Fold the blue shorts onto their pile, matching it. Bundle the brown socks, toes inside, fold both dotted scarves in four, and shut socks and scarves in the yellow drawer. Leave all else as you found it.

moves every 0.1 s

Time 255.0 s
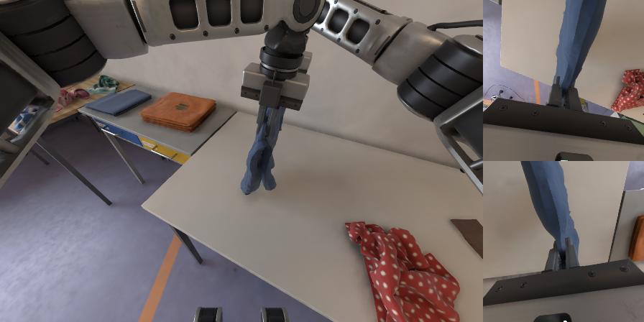C546 R526557365491600503405490531008e569520305 L513557327490599503595510469008e450507303 E500546

hold
R496499498 L496499498500501500500
R492499495501501501500 L491499495501502501500
R487500491501502501500 L484499492501502501500
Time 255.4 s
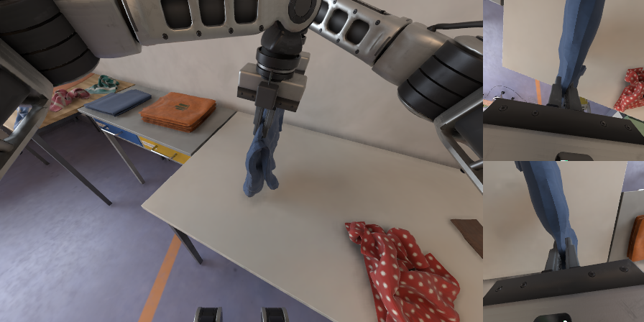C546 R524557364490599504406490532008e569520305 L511557326489599504594511467008e449506303 E500546

R484500488501503501500 L479500490500503501500e477494498
R480499486500504502500 L475500488500504501500
R478499484500504502500 L473499486500504502500
R477500483501504502500 L473499486500504502500
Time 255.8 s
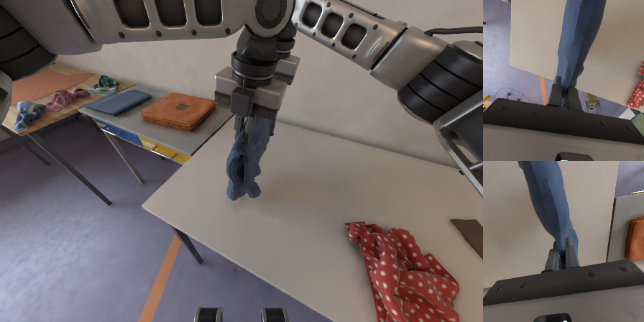C546 R515557358488599505408487537008e570521305 L500557321488599505592513462008e438505302 E500546

R478500484501504502500 L473499486500504502500
R481499486500504502500 L476499488500503502500
R483499488500503501500 L480499490500503501500
R488500492500502501500 L485500493500502501500
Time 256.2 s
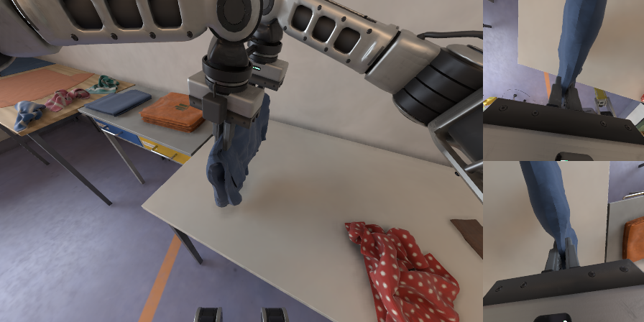C546 R508557352487599506410486541008e569522305 L491557316487599506590515458008e428504300 E500546

R492500495 L490500495500501501500
R496499497 L495500497
hold
hold
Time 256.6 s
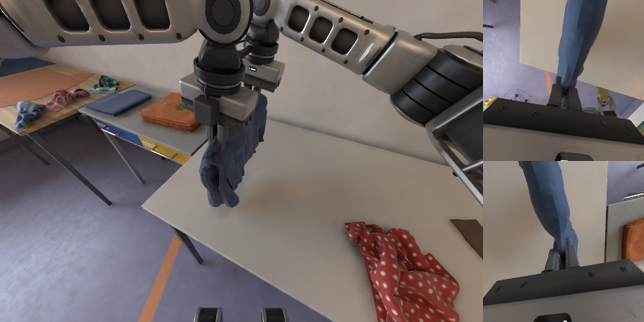C546 R506557351486599506411485542008e568523305 L488557315486599506589515458008e425504299 E500546

hold
hold
R500498500 L500498500
R500492500e501489499 L500492500500501500500e500490499
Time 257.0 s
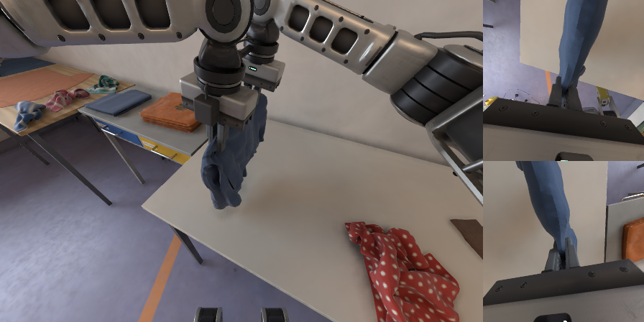C546 R506557351486599506411485542008e568523305 L488557315486599506589515457008e425505299 E500546

R500484500e501481499 L500484500e500482499
R501477500e501478500 L500478499e500478499
R501478500e500480500 L500477499e500479500
R500481500e501481500 L500481500e500481501
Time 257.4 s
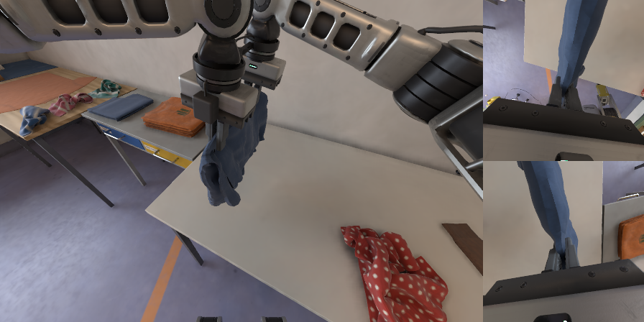C546 R506556351486599506411485542008e568522305 L488556315486599507589515457008e425505299 E500546

R500490500e501487500 L500490500e500487501
R500497500
R500500500500501500500
hold
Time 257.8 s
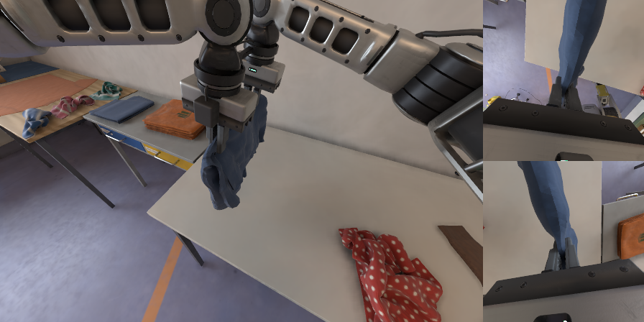C546 R506558351487599506411485543008e569522305 L488557315486599506589515457008e425504299 E500546

hold
hold
hold
hold
